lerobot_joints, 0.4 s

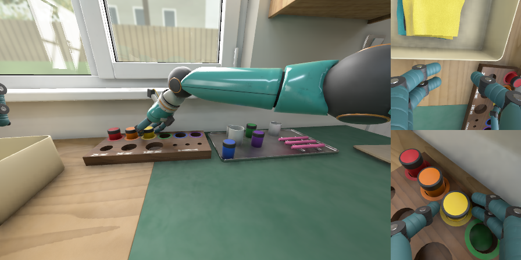R joints 72 23 -54 67 54 -48 101, 658 53 57, 53 48 -70, 68 -74 0, 45, tips 0 -31 145, 12 30 147, -12 30 147. L joints 103 81 -91 116 -85 72 57, 446 264 163, 18 -1 -98, 98 0 18, 42, tips 0 30 145, 12 -29 147, -12 -29 147. Torso joints 480. Base. Head -12 22. Camera 199 -19 233, 91 -19 -37, -21 -98 0
{"right_j1.pos": 71.7, "right_j2.pos": 23.2, "right_j3.pos": -54.0, "right_j4.pos": 66.5, "right_j5.pos": 54.3, "right_j6.pos": -47.7, "right_j7.pos": 100.8, "right_grip.pos": 35, "right_thumb_x.pos": 0.0, "right_thumb_y.pos": -31.4, "right_thumb_z.pos": 145.4, "right_index_x.pos": 11.5, "right_index_y.pos": 30.3, "right_index_z.pos": 146.9, "right_middle_x.pos": -11.5, "right_middle_y.pos": 30.3, "right_middle_z.pos": 147.2, "left_j1.pos": 103.4, "left_j2.pos": 80.9, "left_j3.pos": -91.1, "left_j4.pos": 116.4, "left_j5.pos": -85.1, "left_j6.pos": 72.0, "left_j7.pos": 56.5, "left_grip.pos": 33, "left_thumb_x.pos": 0.0, "left_thumb_y.pos": 30.2, "left_thumb_z.pos": 145.3, "left_index_x.pos": 11.5, "left_index_y.pos": -29.1, "left_index_z.pos": 146.6, "left_middle_x.pos": -11.5, "left_middle_y.pos": -28.7, "left_middle_z.pos": 146.8, "t1.pos": 480.4, "forward.pos": 0.0, "left.pos": 0.0, "turn_left.pos": 0.0, "pan.pos": -12.0, "tilt.pos": 22.0}

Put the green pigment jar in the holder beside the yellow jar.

{"right_j1.pos": 73.0, "right_j2.pos": 24.1, "right_j3.pos": -54.5, "right_j4.pos": 67.5, "right_j5.pos": 55.6, "right_j6.pos": -48.6, "right_j7.pos": 101.7, "right_grip.pos": 35, "right_thumb_x.pos": 0.0, "right_thumb_y.pos": -31.3, "right_thumb_z.pos": 145.4, "right_index_x.pos": 11.5, "right_index_y.pos": 30.4, "right_index_z.pos": 146.9, "right_middle_x.pos": -11.5, "right_middle_y.pos": 30.5, "right_middle_z.pos": 147.1, "left_j1.pos": 103.1, "left_j2.pos": 80.7, "left_j3.pos": -91.2, "left_j4.pos": 116.3, "left_j5.pos": -85.1, "left_j6.pos": 71.9, "left_j7.pos": 56.5, "left_grip.pos": 33, "left_thumb_x.pos": 0.0, "left_thumb_y.pos": 30.1, "left_thumb_z.pos": 145.3, "left_index_x.pos": 11.5, "left_index_y.pos": -29.6, "left_index_z.pos": 146.7, "left_middle_x.pos": -11.5, "left_middle_y.pos": -28.6, "left_middle_z.pos": 146.9, "t1.pos": 481.4, "forward.pos": 0.0, "left.pos": 0.3, "turn_left.pos": 0.0, "pan.pos": -12.0, "tilt.pos": 22.1}
